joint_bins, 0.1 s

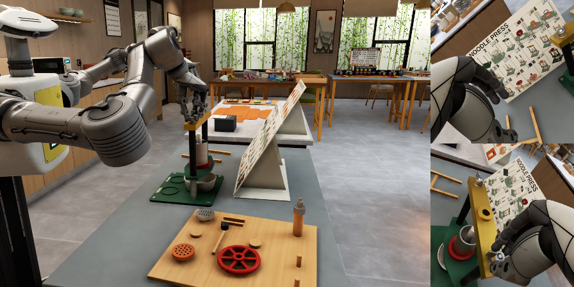R joints 75 56 -42 129 78 -85 53, 558 -80 290, -3 4 -100, 81 58 0, 13, tips 16 35 134, 26 63 136, 7 65 135, -11 47 60. L joints 76 89 -46 106 -83 75 -160, 553 303 332, 0 0 -100, -94 34 0, 49, tips 13 -18 134, 25 -83 136, 7 -84 135, -11 -43 71. Torso joints 595. Base. Camera 508 -1041 492, 12 95 -29, 99 -13 -1

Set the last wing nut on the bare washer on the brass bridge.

128 128 128 128 128 128 128 58 128 125 128 128 132 128 128 132 128 128 128 130 128 128 128 128 128 128 128 119 128 128 128 128 128 128 128 128 128 128 128 128 128 128 128 128
